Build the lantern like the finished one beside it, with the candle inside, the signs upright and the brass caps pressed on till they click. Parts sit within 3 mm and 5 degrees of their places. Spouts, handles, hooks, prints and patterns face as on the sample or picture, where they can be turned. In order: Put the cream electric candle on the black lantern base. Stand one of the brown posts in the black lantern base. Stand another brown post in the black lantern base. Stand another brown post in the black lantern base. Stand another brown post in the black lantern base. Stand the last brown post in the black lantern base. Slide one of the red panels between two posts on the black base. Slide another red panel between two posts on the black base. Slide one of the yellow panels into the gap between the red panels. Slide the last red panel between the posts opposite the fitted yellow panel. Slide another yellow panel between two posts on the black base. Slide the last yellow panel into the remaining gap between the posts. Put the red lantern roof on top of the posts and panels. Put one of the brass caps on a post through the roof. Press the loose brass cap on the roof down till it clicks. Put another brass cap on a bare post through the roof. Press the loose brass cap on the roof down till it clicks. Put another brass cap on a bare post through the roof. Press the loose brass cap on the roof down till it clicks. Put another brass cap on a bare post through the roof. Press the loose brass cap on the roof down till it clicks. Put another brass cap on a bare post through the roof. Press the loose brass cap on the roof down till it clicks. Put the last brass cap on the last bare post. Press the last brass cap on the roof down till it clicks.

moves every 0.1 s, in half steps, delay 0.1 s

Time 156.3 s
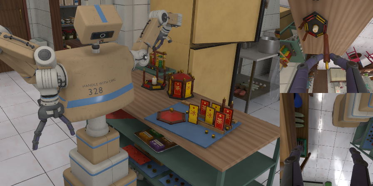C523 R428634465500600500574500567126t500426646i500574647e378546485 L534614740461587530437498423012t500515645i500487646e534550669

L471552519505486503500
L479574513503490502500
L490592508
L496598502500498500500
L498602499
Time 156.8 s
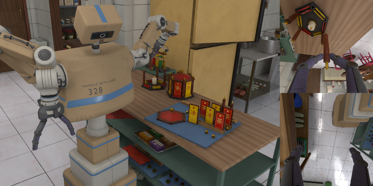C523 R427634465500600500574500567126t500426646i500574647e378546485 L529633744456585528445499417012t500515645i500487646e532559677

L498602499
L498596499
L498570499
L500542500
L498520499
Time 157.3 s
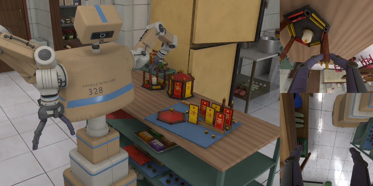C523 R428634465500600500574500567126t500426646i500574647e378546485 L529657744456585527445499416012t500515645i500487646e531571685

hold
hold
hold
hold
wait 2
L502496497502500501500
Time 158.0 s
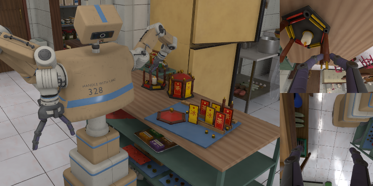C523 R428634465500600500574500567126t500426646i500574647e378546485 L529659744456585528445499416012t500515645i500487646e531573686

L504498493503500502500
L507500493
L507500493502500501500
L503500495
L499500497
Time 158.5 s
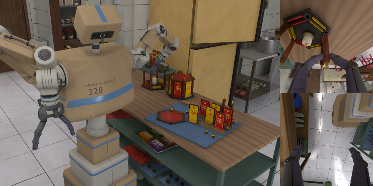C523 R428634465500600500574500567126t500426646i500574647e378546485 L531660742455584529445500416012t500515645i500487646e533573685

L496502499
L496504499
L498506499
L498508499
L497508501
